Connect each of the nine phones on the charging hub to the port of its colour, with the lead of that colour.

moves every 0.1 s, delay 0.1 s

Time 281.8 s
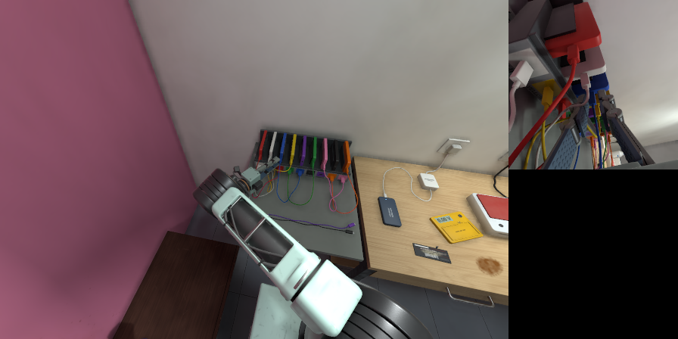C550 R526676411573501569499400502020e481600317

R494463481504504503500
R500465479508508505500
R509474478511510507500e500480499
R517485477513511508500e504486502
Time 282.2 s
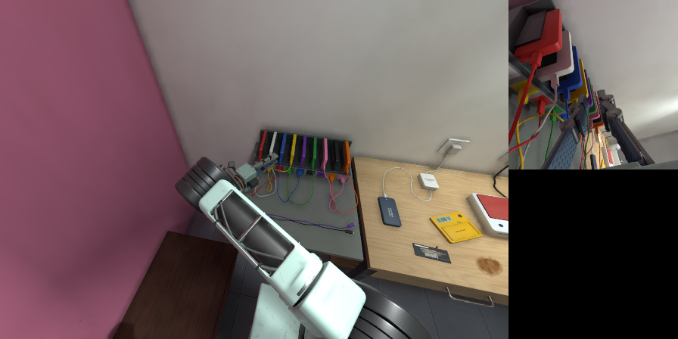C550 R524660402577499564505400493019e477583313

R522493476513512508500e503494502
R522498476513512507500e503498502
R523501477513511507500
R524501478513511508500
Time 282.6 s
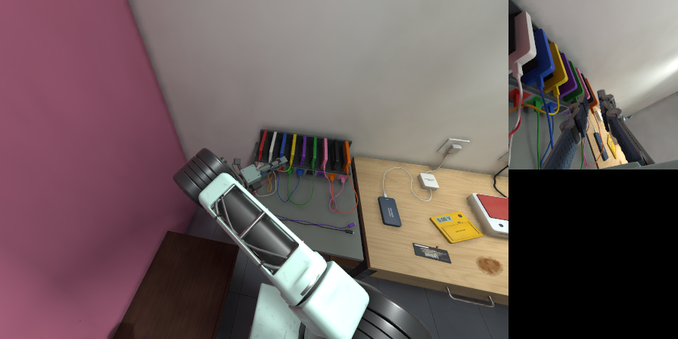C550 R533657391587498550514405472020e478581315

R524501478512511508500
R524501477512511508500
R524501477513511508500
R524501477513511508500
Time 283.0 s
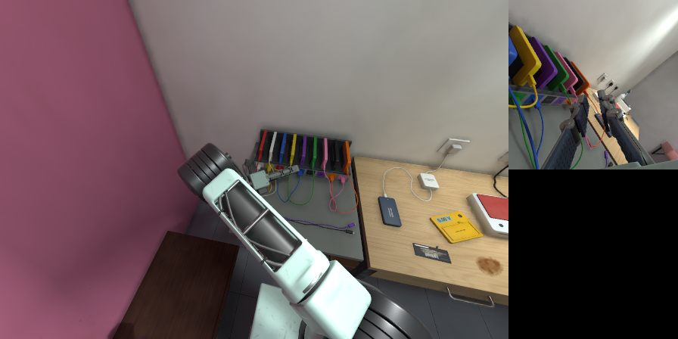C550 R542658383593501537519413454020e480579316

R524501477512511508500
R525501477512511509500
R525502477512511509500
R524502478512511508500
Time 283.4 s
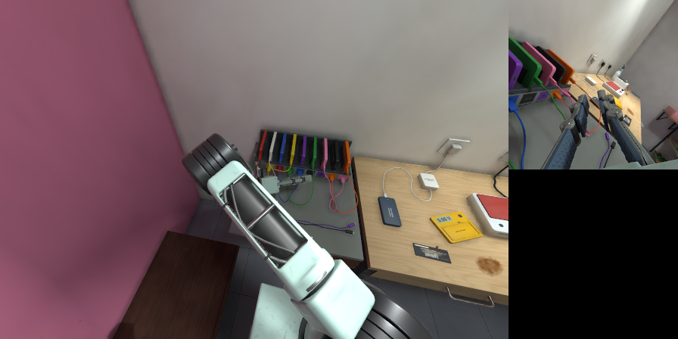C550 R555658371598509520520428433020e484572318

R525504478512511508500
R525506478512511508500
R525509478513511508500e515489508
R525510480513511508500
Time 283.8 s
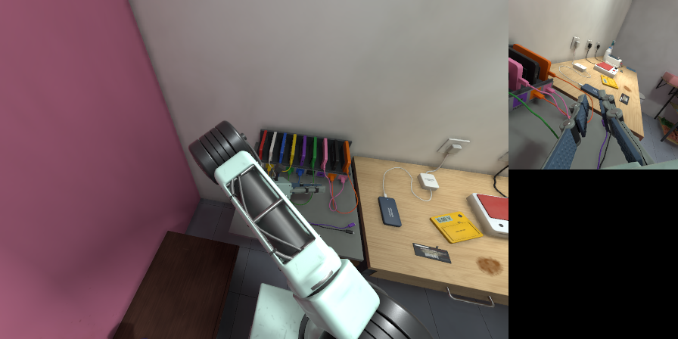C550 R566660361598518507516445418020e489567320

R525512480512511508500
R524513480512511508500
R524513481512511509500
R525513481513510509500
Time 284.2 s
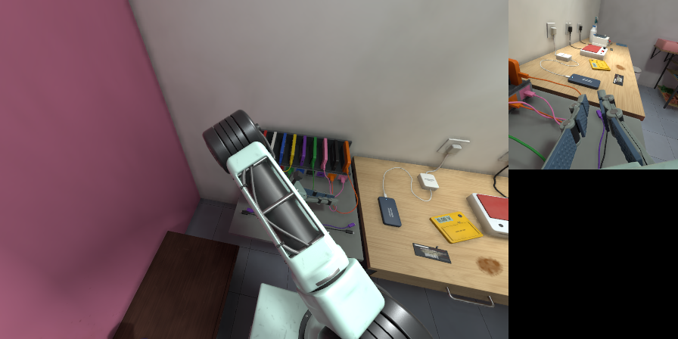C550 R576666352595530495506463407020e495564323

R526514480513511508500
R523516481512511508500
R522519482512510509500
R520521484512510508500
